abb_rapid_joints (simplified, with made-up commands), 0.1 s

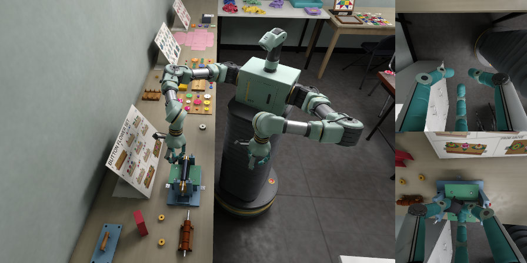R joints 108 29 -108 79 -108 94 20, 610 -188 200, 14 0 -99, -99 2 -14, 13, tips 0 -30 146, 5 4 145, -5 4 146. L joints 111 34 -99 108 -106 107 -83, 459 143 235, 0 0 -100, -51 -86 0, 32, tips 0 24 146, 21 -12 146, -21 -12 147. Torso joints 338. Base. Camera 1132 284 1056, -59 -39 -70, -55 83 0
T_ROB_R: MoveAbsJ [107.8,29.2,-107.9,79.2,-107.8,94.3,20.2], v10, fine, tool0;
T_ROB_R: g_MoveTo 12.6;
T_ROB_R: Set_thumb [0.0,-29.5,145.9];
T_ROB_R: Set_index [5.1,4.3,145.5];
T_ROB_R: Set_middle [-5.2,4.5,145.6];
T_ROB_L: MoveAbsJ [111.4,34.3,-98.9,107.7,-106.4,106.6,-82.7], v10, fine, tool0;
T_ROB_L: g_MoveTo 32.2;
T_ROB_L: Set_thumb [0.0,24.1,146.1];
T_ROB_L: Set_index [21.0,-12.0,146.4];
T_ROB_L: Set_middle [-20.7,-12.1,146.7];
Set_torso [338.3];
Set_base [0.0,0.0,0.0];

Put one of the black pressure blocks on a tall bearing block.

T_ROB_R: MoveAbsJ [105.3,22.8,-106.6,71.2,-104.9,91.0,1.1], v400, fine, tool0;
T_ROB_R: g_MoveTo 21.4;
T_ROB_R: Set_thumb [0.0,-5.0,134.5];
T_ROB_R: Set_index [-22.3,-13.2,120.7];
T_ROB_R: Set_middle [22.3,-12.9,120.8];
T_ROB_L: g_MoveTo 32.3;
T_ROB_L: Set_thumb [0.0,24.7,145.9];
T_ROB_L: Set_index [21.1,-12.1,146.4];
T_ROB_L: Set_middle [-20.0,-11.5,146.3];
Set_base [0.1,0.1,0.0];
